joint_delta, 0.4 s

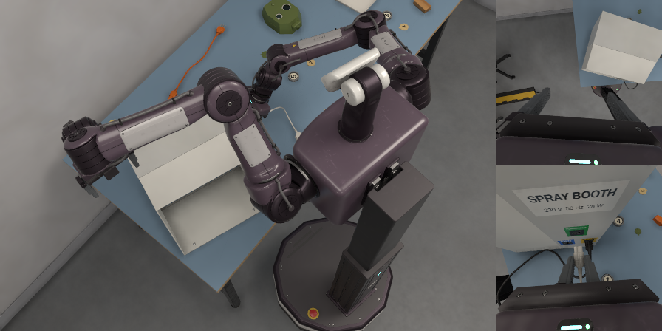R joints 68 31 -91 92 -49 -8 62, 490 26 180, 11 49 -86, 98 -18 3, 18. L joints 150 -4 103 90 84 59 -172, 372 491 597, 0 0 -100, 0 -100 0, 110. Torso joints 887. Base. Camera -274 497 1700, 37 -22 -90, -64 -77 -7

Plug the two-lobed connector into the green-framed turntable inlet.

R508439496459473476525482 L500500500501500500500500 B500500500
